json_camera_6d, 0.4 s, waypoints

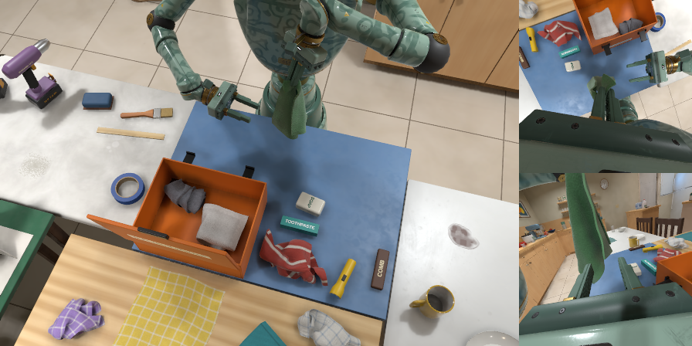R -27 -185 1392, 90 40 -17, -44 80 -41, 45. L 88 -247 1211, -24 64 73, -64 -67 38, 4. Base. Camera 1368, -2 -48 -88
{"right": {"position": [-0.027, -0.185, 1.392], "rotation": [0.031, -0.447, -0.894, -0.437, 0.798, -0.414], "gripper": 0.045}, "left": {"position": [0.088, -0.247, 1.211], "rotation": [-0.728, 0.373, -0.575, -0.641, -0.668, 0.378], "gripper": 0.004}, "base": [0.000, 0.000, 0.000]}

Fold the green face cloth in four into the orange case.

{"right": {"position": [0.028, -0.166, 1.382], "rotation": [0.011, -0.459, -0.888, -0.478, 0.778, -0.408], "gripper": 0.039}, "left": {"position": [0.089, -0.247, 1.211], "rotation": [-0.726, 0.375, -0.577, -0.643, -0.667, 0.376], "gripper": 0.003}, "base": [0.000, 0.000, 0.000]}
